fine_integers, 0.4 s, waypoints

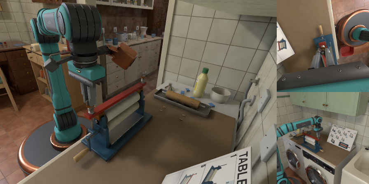R 447 -391 250, 0 0 -100, -87 50 0, 16. Base. Camera 626 -764 510, -6 87 -49, 99 10 7
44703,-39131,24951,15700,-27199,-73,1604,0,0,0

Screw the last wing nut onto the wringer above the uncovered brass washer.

44739,-39152,24941,5117,-30974,-97,0,1,-100,-1
